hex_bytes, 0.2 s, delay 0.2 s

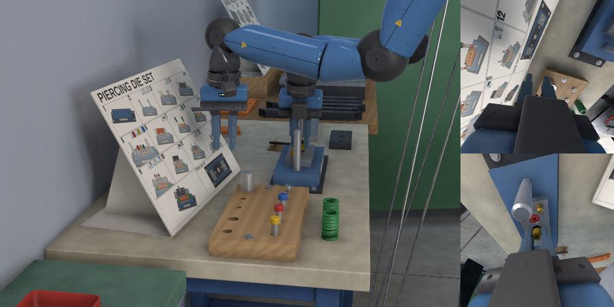R 161 431 1570, 4 97 24, -98 -1 18, 19. L -14 393 1414, 0 100 0, 100 0 -6, 22. Base. Camera 513, 0 28 96, 100 1 0

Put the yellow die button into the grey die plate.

81380782C81A8087FAFEF800800800800800800C45800800800
